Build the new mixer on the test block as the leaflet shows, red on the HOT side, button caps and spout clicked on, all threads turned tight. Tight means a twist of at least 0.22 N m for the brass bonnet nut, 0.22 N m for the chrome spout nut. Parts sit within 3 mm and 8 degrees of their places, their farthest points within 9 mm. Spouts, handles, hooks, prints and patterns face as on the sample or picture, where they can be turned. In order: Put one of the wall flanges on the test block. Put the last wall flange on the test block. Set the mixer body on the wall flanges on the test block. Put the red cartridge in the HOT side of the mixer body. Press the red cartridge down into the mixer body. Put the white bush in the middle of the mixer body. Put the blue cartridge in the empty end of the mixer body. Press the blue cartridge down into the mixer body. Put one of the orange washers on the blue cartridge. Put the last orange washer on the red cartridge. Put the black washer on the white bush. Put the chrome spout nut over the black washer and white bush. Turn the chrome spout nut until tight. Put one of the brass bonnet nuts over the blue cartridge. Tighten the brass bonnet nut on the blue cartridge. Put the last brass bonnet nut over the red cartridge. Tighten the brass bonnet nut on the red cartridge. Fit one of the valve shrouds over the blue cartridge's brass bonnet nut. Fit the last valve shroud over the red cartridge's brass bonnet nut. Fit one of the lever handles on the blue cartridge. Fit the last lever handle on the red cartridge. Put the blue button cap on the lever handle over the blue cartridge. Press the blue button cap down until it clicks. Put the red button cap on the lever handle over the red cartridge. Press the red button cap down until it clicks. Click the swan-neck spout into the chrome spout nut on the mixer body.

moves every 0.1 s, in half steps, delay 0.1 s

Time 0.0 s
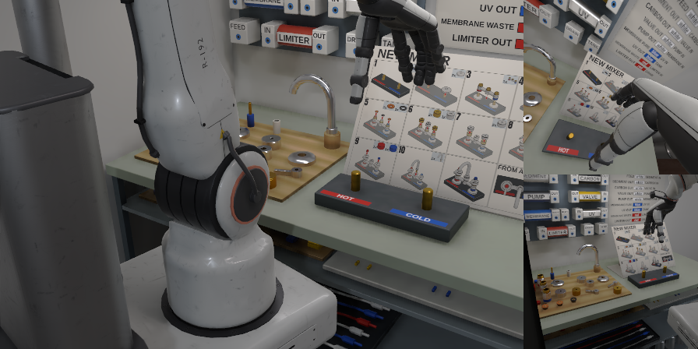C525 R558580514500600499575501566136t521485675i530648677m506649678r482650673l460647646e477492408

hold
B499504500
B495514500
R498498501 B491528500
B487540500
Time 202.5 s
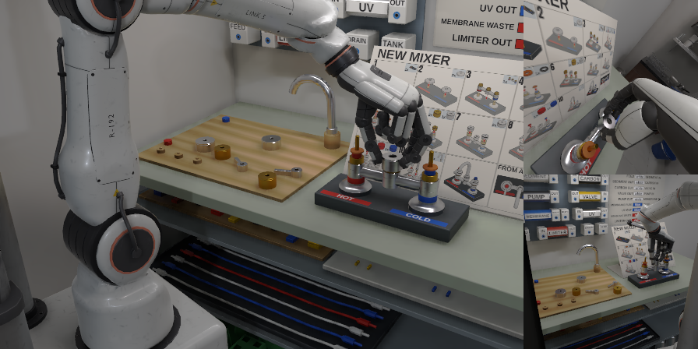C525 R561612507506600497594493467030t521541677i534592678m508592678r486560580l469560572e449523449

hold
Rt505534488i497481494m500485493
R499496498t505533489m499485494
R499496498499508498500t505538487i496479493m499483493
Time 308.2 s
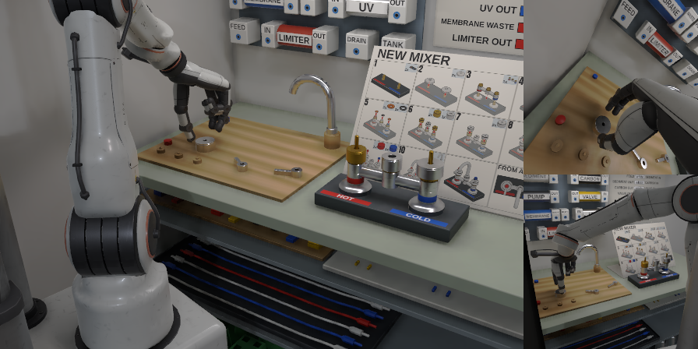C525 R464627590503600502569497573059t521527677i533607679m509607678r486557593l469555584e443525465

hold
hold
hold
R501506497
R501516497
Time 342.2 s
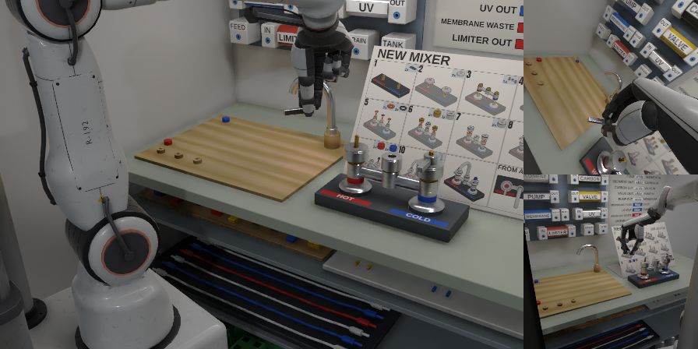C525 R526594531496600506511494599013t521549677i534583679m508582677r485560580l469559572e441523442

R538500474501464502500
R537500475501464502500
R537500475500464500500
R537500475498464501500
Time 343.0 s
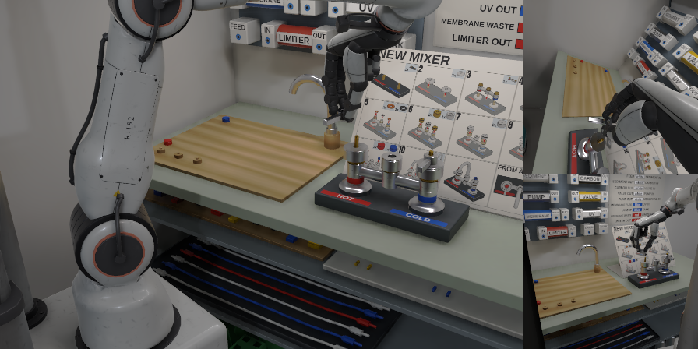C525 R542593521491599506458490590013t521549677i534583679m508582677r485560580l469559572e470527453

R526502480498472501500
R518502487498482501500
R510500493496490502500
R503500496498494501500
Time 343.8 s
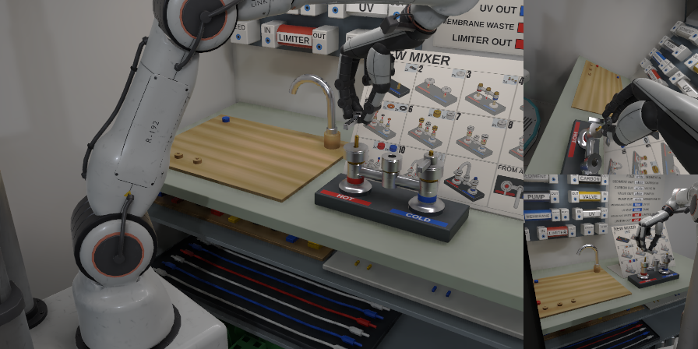C525 R547593518489599504443490582013t521548677i534582678m508582677r485560580l469559572e480532457

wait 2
R496498497
hold
R497498499
hold
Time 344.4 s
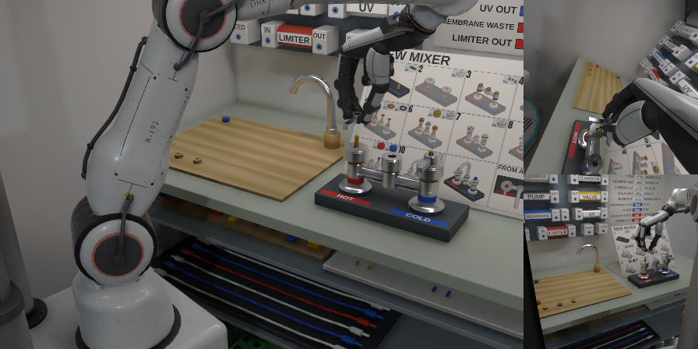C525 R547593518489599504443490582013t521548677i534582678m508582677r485560580l469559572e479532456

hold
R497506499501500497500
R497512499500500496500t504518495m500495498
R497518499500500496500
R496524497500498496500
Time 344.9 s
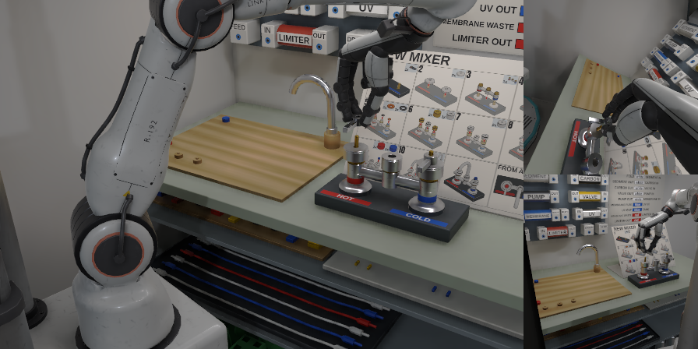C525 R546596518491600504443492582013t521548677i534582678m508582677r485560580l469559572e478531456

R497518499
R497510499
hold
R499500498
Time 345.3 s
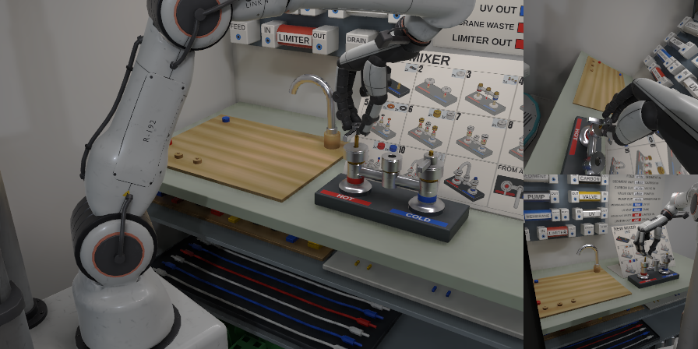C525 R546599518492600504442492581013t521548677i534582678m508582677r485560580l469559572e478531456

hold
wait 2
R497502499496500496500t505525491i497484494m500492496
R497504499495500494500t505526491i496483494m500491496
R496508500496500496500t505527491
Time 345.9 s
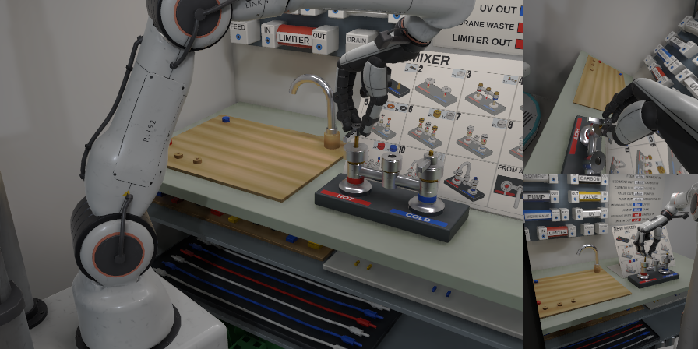C525 R546600518494600502442495581012t521549677i535582678m508582677r485560580l469559572e477530456

R497514499t505526491
R499518498
R499522498
R499530498
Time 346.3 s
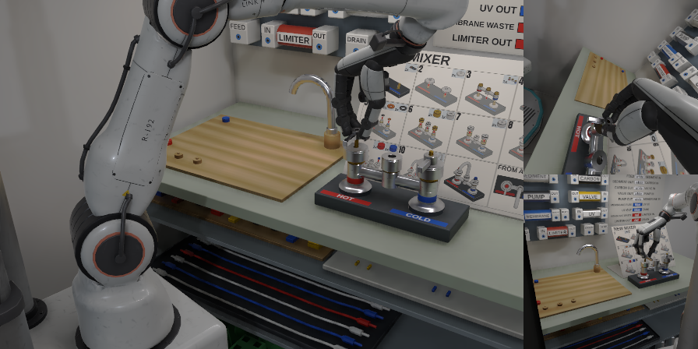C525 R546602518495600501442497581012t521549677i534582679m508582677r485560580l469559572e477530457

R499532498
R499528498
R499522498
R499516498
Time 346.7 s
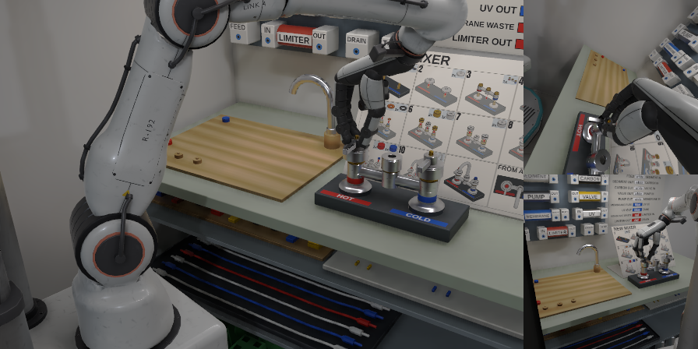C525 R546607518495600501442497581012t521549677i534582679m508582677r485560580l469559572e477531457

R499514498
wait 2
Rt502513496i498491497m500495498
Rt500501500i500499500m500499500
Rt500499500i500501500m500501500
Rt500499500i500502500m500502500
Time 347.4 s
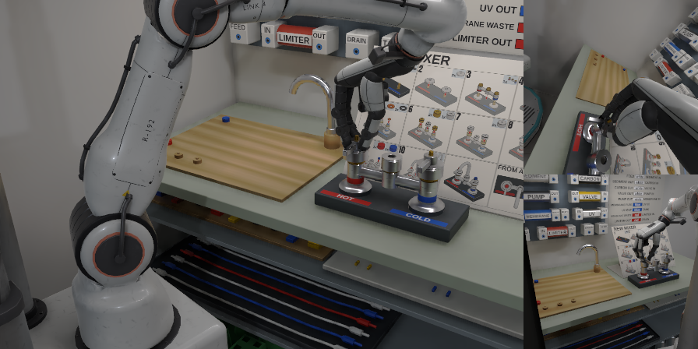C525 R546607518495600501442496581014t521546677i534582678m508583677r485560580l469559572e477531457

Rt500499499i500504500m500503500
R501510497t500498500i500505501m500503500
R499500498t501495500i500511501m500507501r500499502l501498503
R499488498t501495500i500511501m500508501r500497509l501496505
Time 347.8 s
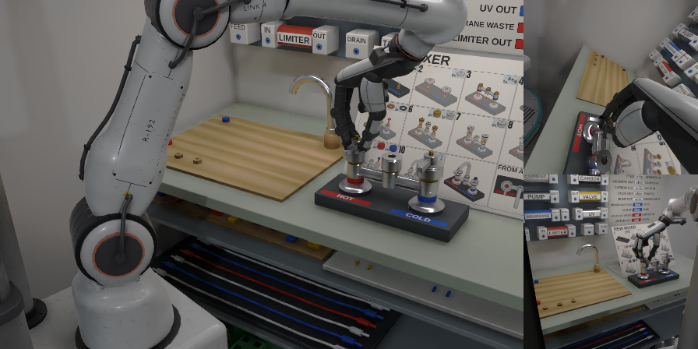C525 R546607518495600501442496581021t521544677i533585678m508587677r485560580l469559573e477531457

R499468498t501497500i500510500m501504501r500499507l501497508
R499456498t500501500i500501499m501500500r500499504l500499504
R499464498i500497500r500500503l501500502
R499480498t500501500i500496500r500500503l501500502
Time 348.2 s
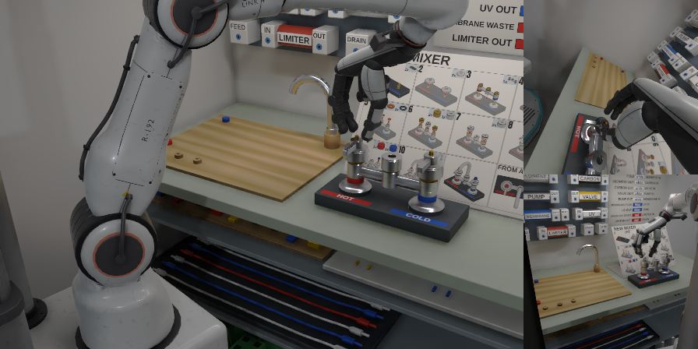C525 R546600518496600501442497581028t521542677i533593678m509591678r486558588l469556579e476530456

R499490498r500500503
Rr500500503l501500502
R497498499r500500503l500500503
R497498499
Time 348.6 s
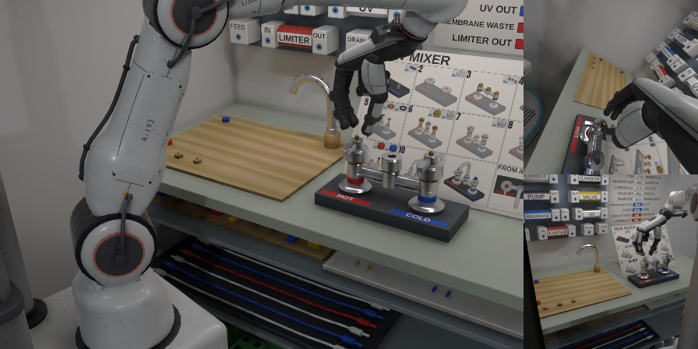C525 R546599518495600501442497581027t521543677i533590678m509591678r486558592l470555582e476530456

Rr500499502
R499498498l501500501
hold
Rt500494501i500508502m499495497
Rt499477503i497527504m498479479
Rt500457502i495544502m498471454
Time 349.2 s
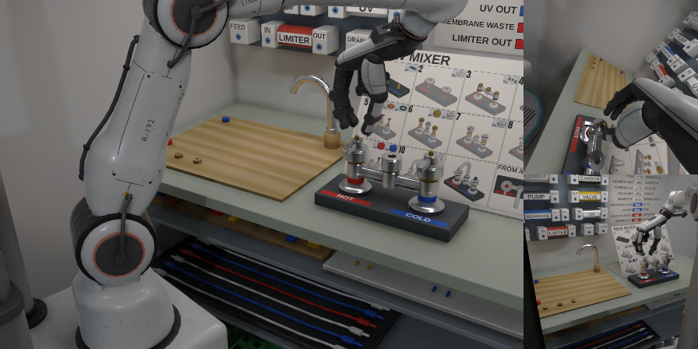C525 R546599518495600501442497581030t521540677i533595680m509587676r486557594l470555585e477530456

Rt500454498i490546496m500481443
Rt501464495i492531494m501496455
Ri493514495m501500476
Rm501499489
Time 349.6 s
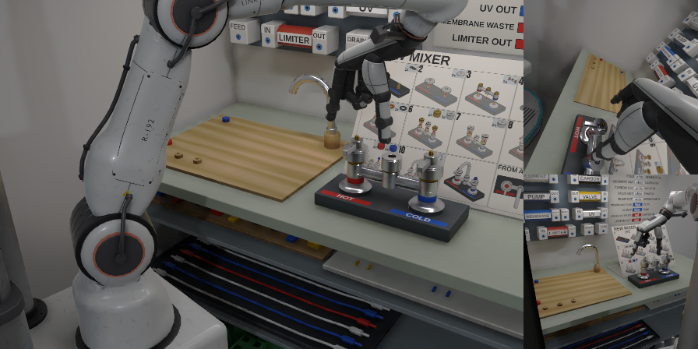C525 R546599518495600501442497581094t521489676i524644678m508564613r486557594l470555585e477530456

hold
hold
hold
Rt500502501i500501500
R499492498t500512501i500495500
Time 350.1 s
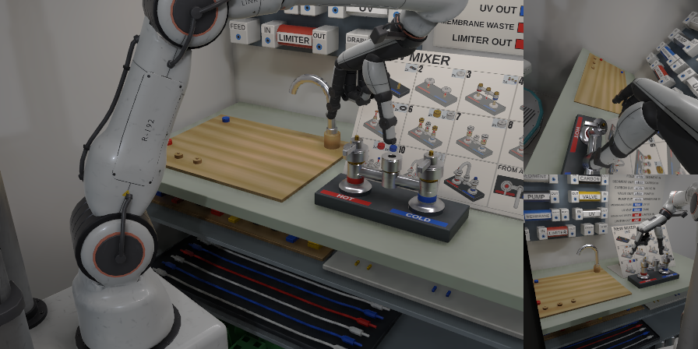C525 R546599518495600501442497581097t522485675i521643678m509562606r486557594l470555585e477530456

R498484501t500517501i500490500
R490488512500504500500i500488500
R480496528500506500500t500511500i500489500
R467498550499510498500t500512500i500488500
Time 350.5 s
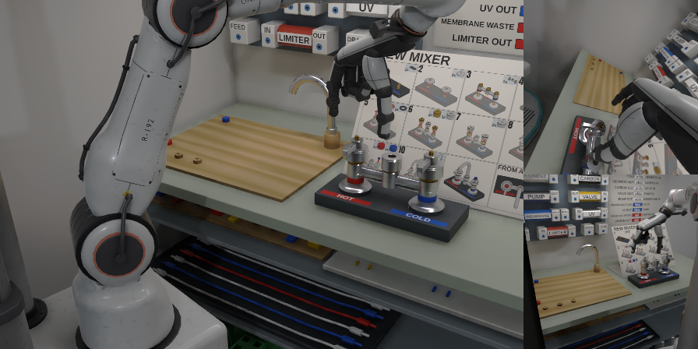C525 R545597520495600501444497583074t522501676i521632678m509562606r486557594l470555585e475530457

R456498569499512498500t500515500i500488500
R446498585502514499500t500513500i500489500
R445498590502516499500t500510498i500488494
R442496594501518497500t500509492i500488488
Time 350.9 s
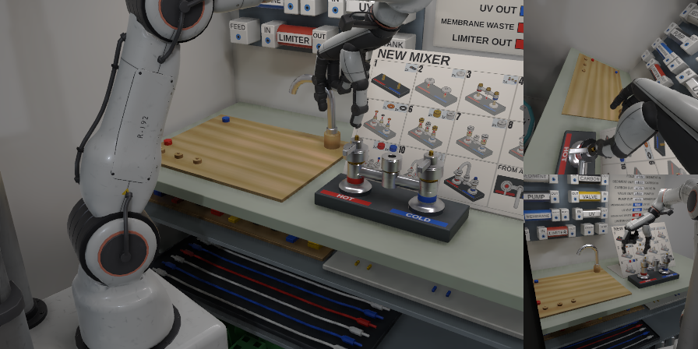C525 R536597536495600500452498588051t522517676i521617678m509562606r486557594l470555585e469528459

R441496592503518496500t500509485i501488481
R441498592504518498500t500507487i502489485
R444498593504518498500t500503493i502490491
R442498594504518498500t502506492i501497497
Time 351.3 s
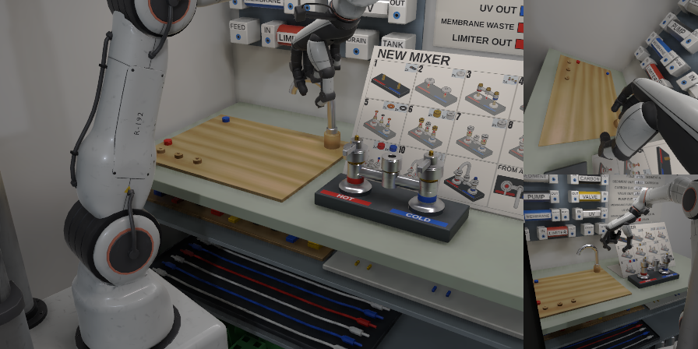C525 R524597556497600499464500593031t522528662i523600658m509562606r486557594l470555585e464527462

R443498591504518498500t502506493i501497499
R442496594504518498500t501508495
R442498594504518498500t499500503i501495498m500500498r500500499l500500499
R442496594504518498500t500497500i500498500m500500499r500500501l501500500
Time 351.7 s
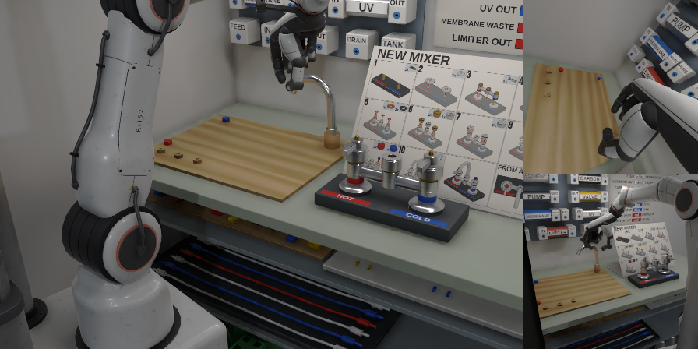C525 R512597577498600498477501597022t524536655i524596656m509562606r486557594l470555585e461528468

R444498593504516498500t501500498m500499500r500500501l501500500
R442498594504516498500t501502497m500500501r500500501l500500501
R443498591504518498500t501505499
R444496593504518498500t500506499i500496499m500500499r500500499l500500499
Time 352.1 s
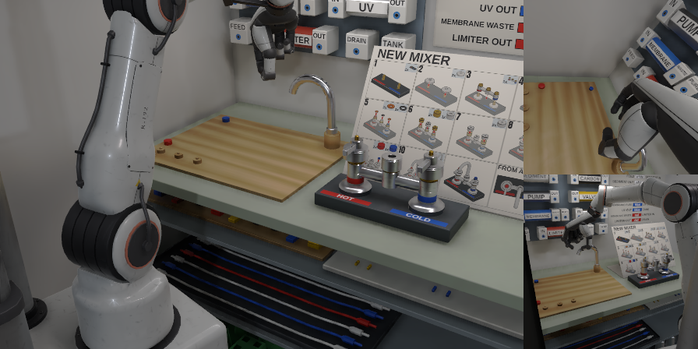C525 R499598598498600498489502599021t524535655i524594656m509562605r486557594l470555585e460531477

R444500593504518498500t500510497i501491497m500500496r500500496l501501496
R445510590504516498500t500501500i500499500m500500501r500500499l501500500
R445520590504516498500i499503501m500500502r500500501
R450536583504516498500
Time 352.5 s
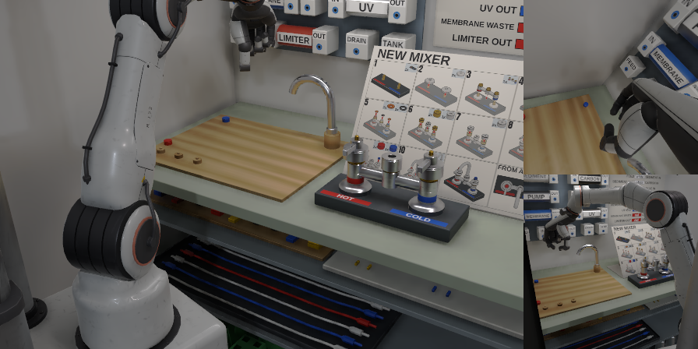C525 R488599618499600498502502600013t524542654i525590655m509561604r486557592l470555583e458538491

R453554577504514498500l500500501
R462572563504512498500i500501500
R470586548502510499500
R481588530
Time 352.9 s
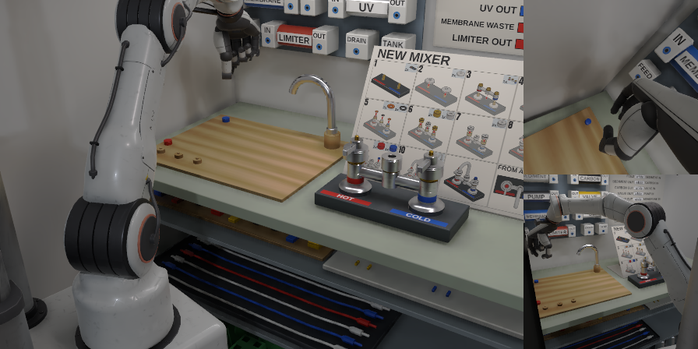C525 R478613634500600498513502599018t524539655i524594656m509562606r486557594l470555585e456546502

R490582516504504498500
R495568507
R496554502
R501534497
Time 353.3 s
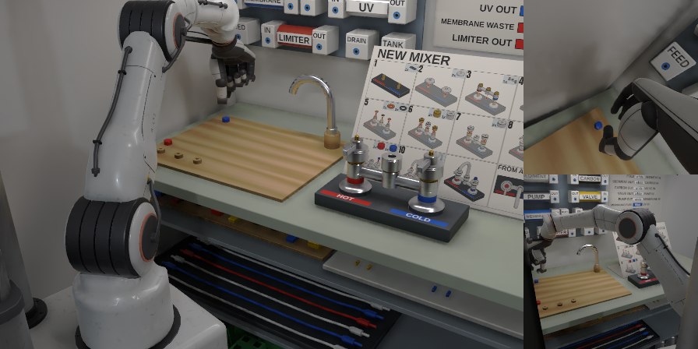C525 R476630638501600498515502599018t524539655i524594656m509562606r486557594l470555585e455549505

R501518497
R501506497
hold
R501500497
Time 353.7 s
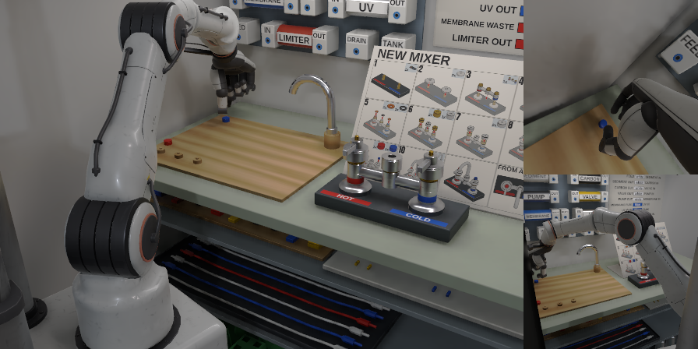C525 R476634638501600499515501599018t524539655i524594656m509562606r486557594l470555585e456549506

hold
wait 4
R500496496
hold
hold
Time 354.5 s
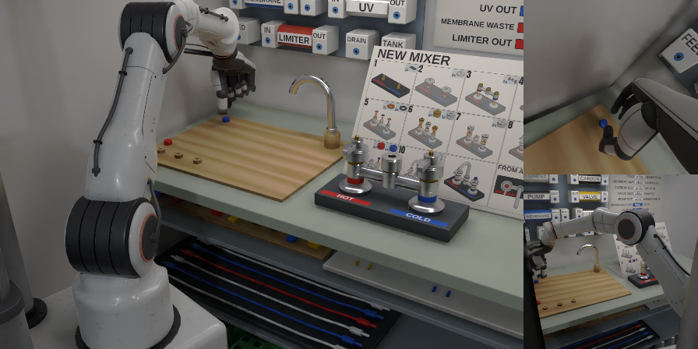C525 R476634638501600499515501599018t524539655i524594656m509562606r486557594l470555585e456549506

hold
R501506497
R500516496501500502500
R500526496
R499528498
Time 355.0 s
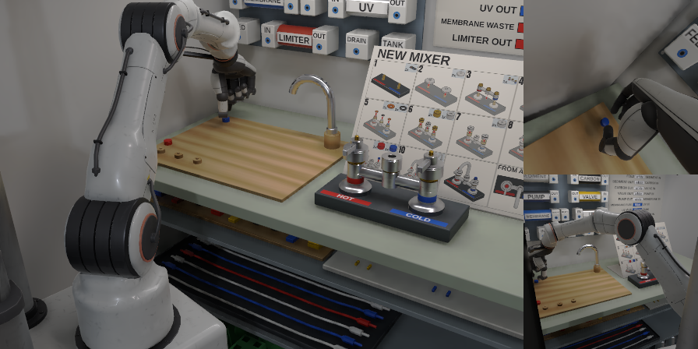C525 R476638638500600499515501599018t524539655i524594656m509562606r486557594l470555585e456550506

R499522498
R499510498
R500502496
hold
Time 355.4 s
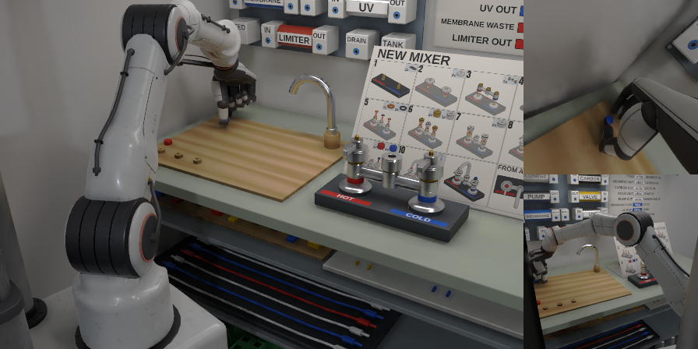C525 R476641638500600499515501599018t524539655i524594656m509562606r486557594l470555585e456550507

R499498498
hold
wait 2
Rt500506500i500495500
hold
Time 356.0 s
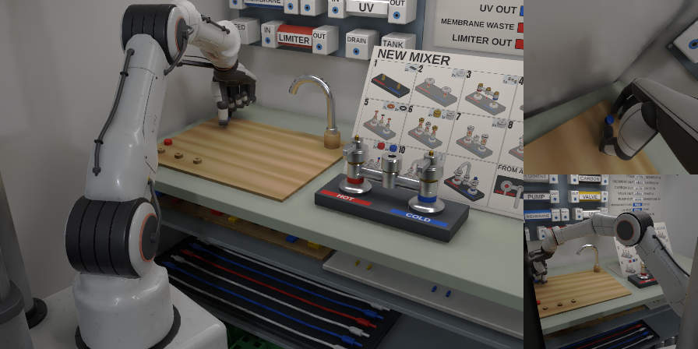C525 R476641638500600499515501599016t524540655i524593656m509562606r486557594l470555585e456550507

Ri501495500
Ri501495500
Rt500501500i501495500
Rt500501500i500495500
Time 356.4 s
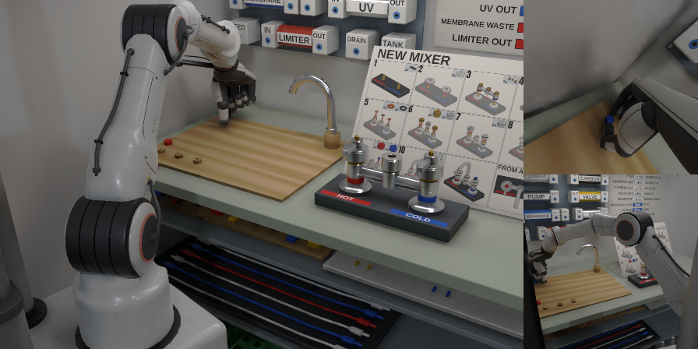C525 R476641638500600499515501599008t524545655i525587657m509561606r486557594l470555585e456550507

Rt500503500i500495500
Rt500499500i500499500
R501498497t500501499i500498499m500500498r500500498l500500499
R501498497t501503498i501497498m500499495r500500496l501500496
Rr500500496l501501496
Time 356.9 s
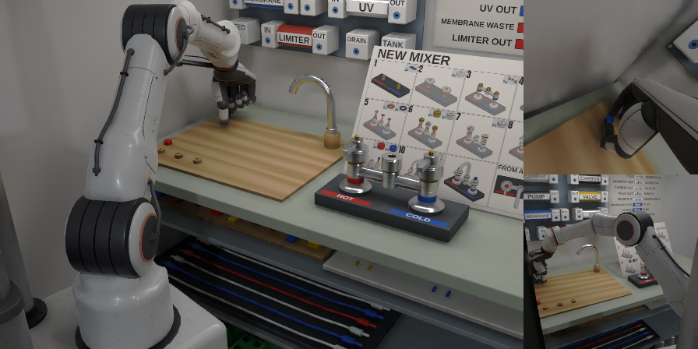C525 R476641638500600499515501599007t524545655i525584657m509561604r486557593l470555584e456550507

Rt501504499i501496499m500500495r500500496l501501496
Rt500504499i500496499m500500495r500500496l501501496
Rr500500496
Rm500500496r500501496l500501497
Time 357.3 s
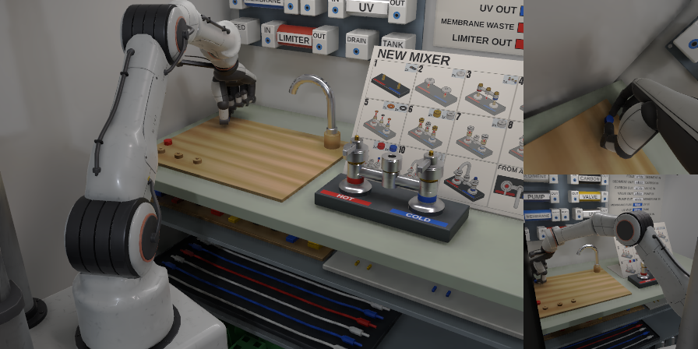C525 R476641638500600499515501599005t525546654i525583657m509561598r486557588l470556579e456550507

R501490497m500501496r500501496l500501497
R501478497
R500456496m500501497r499501497l500501498
R501430493
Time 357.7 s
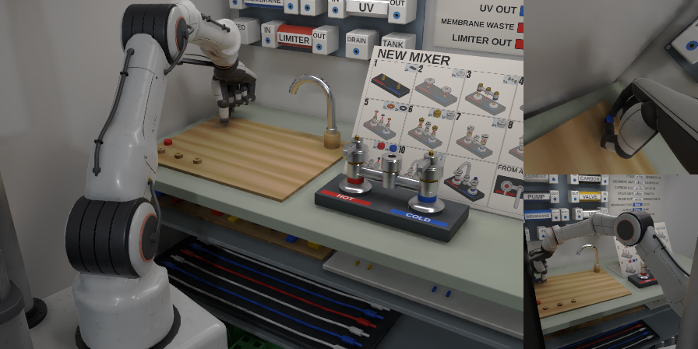C525 R476639638500600499515501599005t524546654i525583657m509562593r486558583l470557575e456549506

R509410487
R517400476m500501499r500502499
R526398462
R535408449
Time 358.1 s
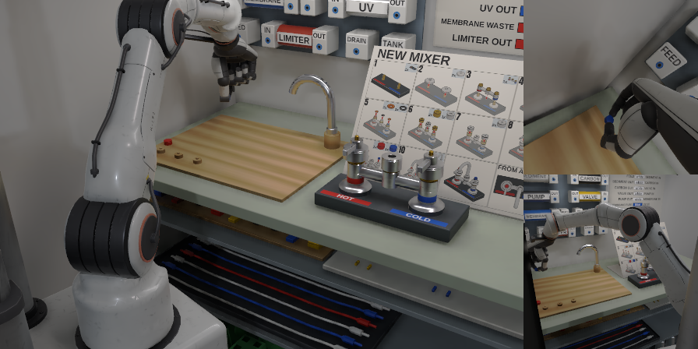C525 R479619635500600500515500599006t524546654i525583657m509563591r486559582l469558574e456544499

R546422435
R554438424
R559452417
R561468411
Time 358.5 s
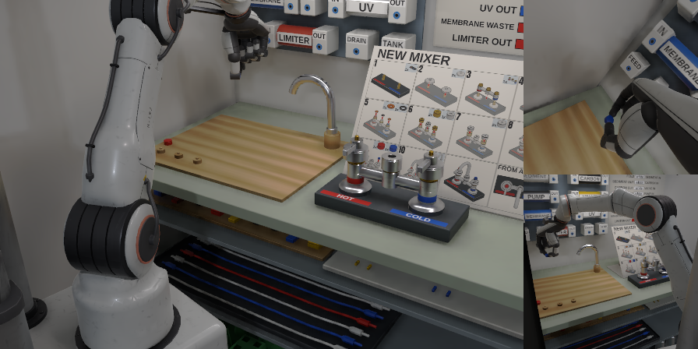C525 R489604621500600500515500599006t524546654i525583657m509563591r486560582l469558574e458535486

R564480408496500500500
R565490407
R567496406
R565500407
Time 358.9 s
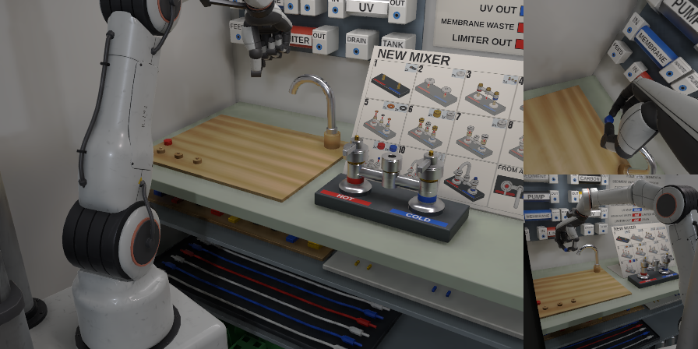C525 R503600601500600499515501599006t524546654i525583657m509563591r486560582l469558574e458529473

R565500407
R565500407
R567500406
R564500405
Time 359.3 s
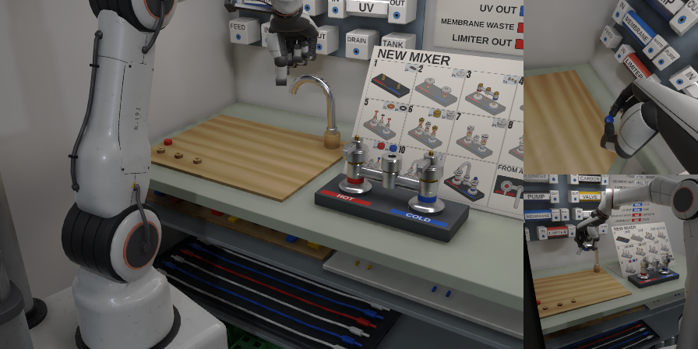C525 R517600581500600499515501599006t524546654i525583657m509563591r486560582l469558574e457526463

R564500405
R565500407496500502500
R566502409
R567502406
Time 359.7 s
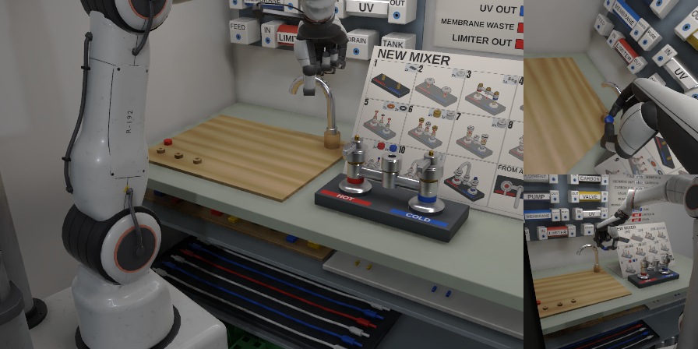C525 R531600562499600499515501599006t524546654i525583657m509563591r486560582l469558574e458525457

R567500406
R565500407t500504499i500496499
R564502410
R566502409
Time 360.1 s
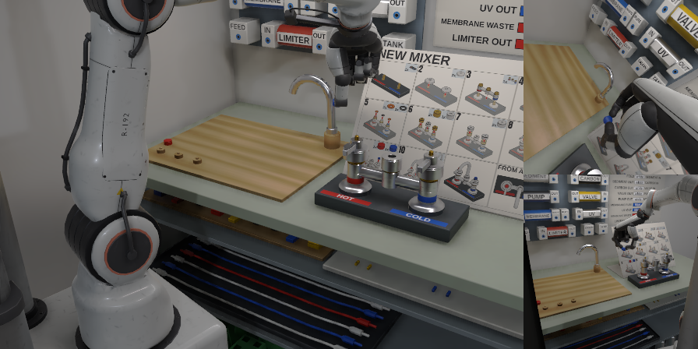C525 R545600542499600499515501599004t524547655i526582657m509563591r486560582l469558574e460525454

R567500406
R565500407
R565500407
R564502410
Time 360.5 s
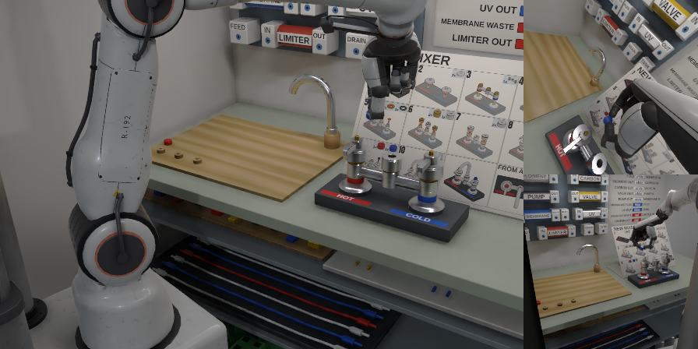C525 R559600522499600499515501599004t524547655i526582657m509563591r486560582l469558574e465526452

R564502412
R556502420
R547500432
R538500445
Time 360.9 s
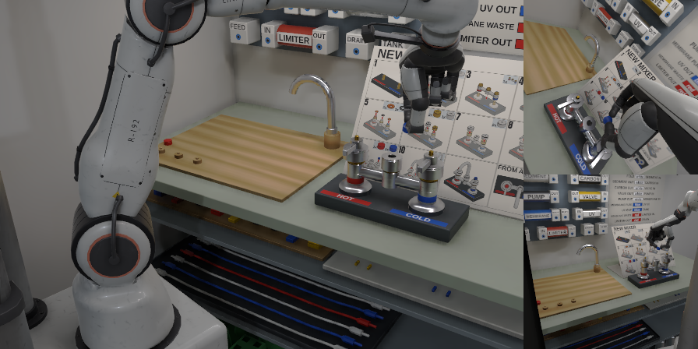C525 R572600504498600499515501599004t524547655i526582657m509563591r486560582l469558574e474528450

R526500462
R515500477497500499500
R505500488
R502498495
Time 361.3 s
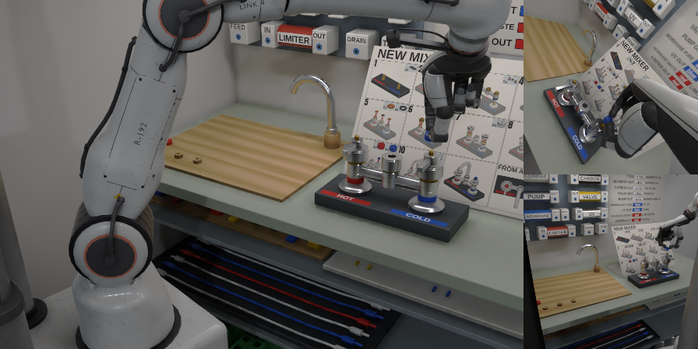C525 R578600497498600498515502599004t524547655i526582657m509563591r486560582l469558574e477530449

hold
hold
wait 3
R498500501
hold
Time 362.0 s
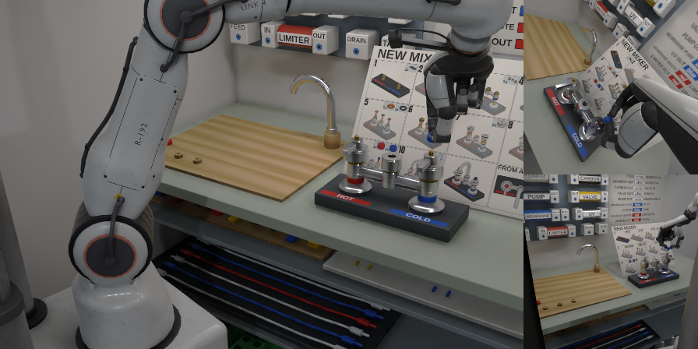C525 R578600496499600498515502599004t524547655i526582657m509563591r486560582l469558574e477530449

hold
R497498499
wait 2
R496506497
R494514496499500498500
R494520496
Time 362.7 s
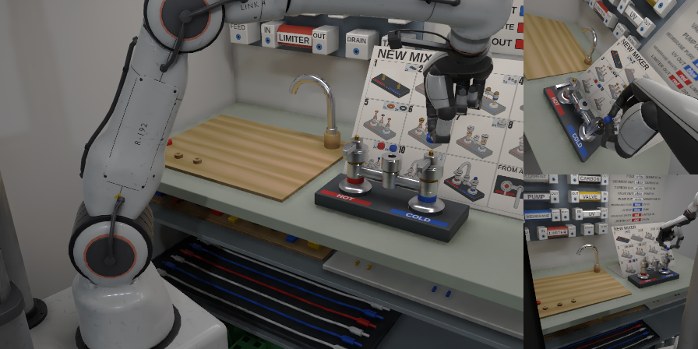C525 R578602496499600498515502599004t524547655i526582657m509563591r486560582l469558574e477529449

R495522498499500498500
R497522499
R497518499
R497512499
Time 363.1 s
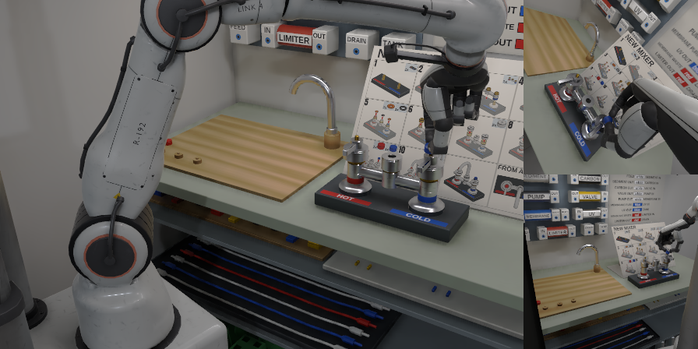C525 R577606496500600497515503599005t524547655i526582657m509563591r486560582l469558574e476529449

R497512499
R497510499
R498510501
hold
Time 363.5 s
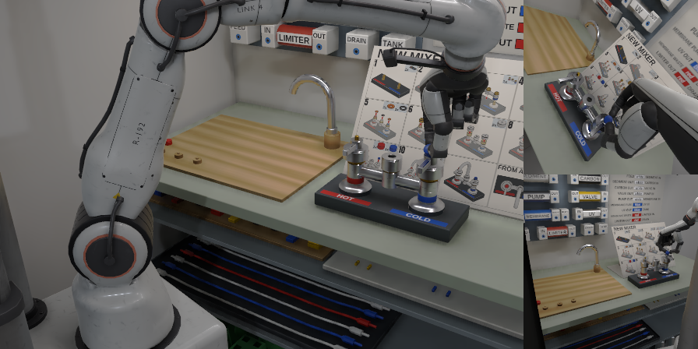C525 R577607496500600497515503599004t524547654i526581656m509563591r486560582l469558574e476529449

hold
Rt501504499i500498499
Rt500501500i500499500
Rt500499500i500501500
